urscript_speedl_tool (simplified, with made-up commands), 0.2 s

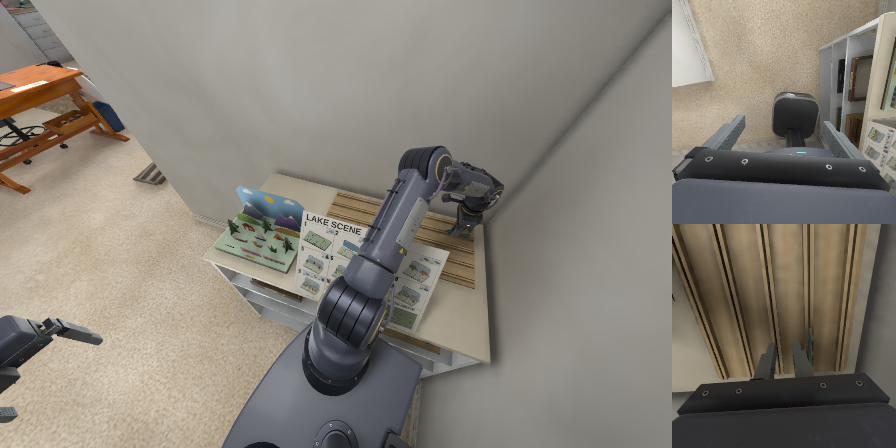R 450 684 502, -1 100 0, 34 1 94, 22. L -461 435 35, 0 100 0, 53 0 85, 110. Base. Head -58 52. Camera 1588, 0 79 62, 100 0 0

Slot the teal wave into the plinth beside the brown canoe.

right: speedl(in_tool([-0.097, 0.024, 0.019, 0.00, 0.00, 0.00]), a=5)
right: rq_move(204)
left: speedl(in_tool([0.000, 0.000, 0.000, 0.00, 0.00, 0.00]), a=5)
left: rq_move(0)
set_base([0.000, 0.000, 0.00])
set_head([0.00, 0.00])
